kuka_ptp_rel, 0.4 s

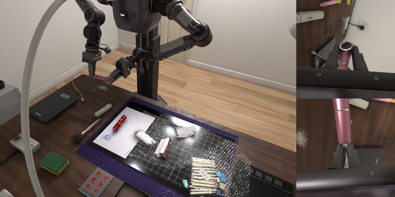R joints 113 0 -120 84 -61 10 -109, 544 37 179, 27 1 -96, 94 23 26, 9. L joints 61 62 -110 125 42 -43 -20, 519 137 166, 91 -24 -33, 37 14 92, 25. Torso joints 700. Camera 1142 709 716, -68 -38 -63, -50 87 1

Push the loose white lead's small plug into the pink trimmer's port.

R: PTP_REL {A1 0.08, A2 0.39, A3 -0.03, A4 0.35, A5 0.04, A6 -0.10, A7 -0.08}
R: GRIP(0.4)
L: GRIP(0.1)
